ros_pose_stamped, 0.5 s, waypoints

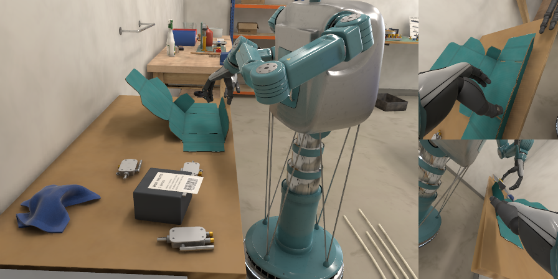R 222 -379 863, 11 22 -97, 42 88 24, 30, tips 55 104 74, 27 144 97, 4 154 101. L 370 -55 966, -4 1 -100, -72 69 3, 63, tips 16 -8 125, 21 -84 126, 4 -86 126. Base. Camera 700 1126 1331, -22 -89 -40, -97 23 2
right_pose: {position: {x: 0.2223, y: -0.3794, z: 0.8627}, orientation: {x: 0.220, y: 0.968, z: 0.119, w: 0.030}}
right_gripper: {position: 0.0300}
right_thumb: {thumb_x: 0.0552, thumb_y: 0.1038, thumb_z: 0.0743}
right_index: {index_x: 0.0267, index_y: 0.1437, index_z: 0.0968}
right_middle: {middle_x: 0.0041, middle_y: 0.1537, middle_z: 0.1015}
left_pose: {position: {x: 0.3696, y: -0.0547, z: 0.9657}, orientation: {x: 0.392, y: -0.920, z: -0.012, w: 0.015}}
left_gripper: {position: 0.0627}
left_thumb: {thumb_x: 0.0155, thumb_y: -0.0075, thumb_z: 0.1246}
left_index: {index_x: 0.0211, index_y: -0.0843, index_z: 0.1258}
left_middle: {middle_x: 0.0040, middle_y: -0.0861, middle_z: 0.1258}
base: {forward: 0.0000, left: 0.0000, turn_left: 0.000}

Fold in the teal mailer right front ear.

right_pose: {position: {x: 0.2223, y: -0.3791, z: 0.8626}, orientation: {x: 0.220, y: 0.968, z: 0.119, w: 0.030}}
right_index: {index_x: 0.0266, index_y: 0.1437, index_z: 0.0968}
right_middle: {middle_x: 0.0042, middle_y: 0.1538, middle_z: 0.1014}
left_pose: {position: {x: 0.3547, y: -0.0458, z: 0.9600}, orientation: {x: 0.548, y: -0.835, z: -0.037, w: 0.031}}
left_gripper: {position: 0.0430}
left_thumb: {thumb_x: 0.0155, thumb_y: -0.0209, thumb_z: 0.1246}
left_index: {index_x: 0.0212, index_y: -0.0773, index_z: 0.1258}
left_middle: {middle_x: 0.0040, middle_y: -0.0754, middle_z: 0.1258}
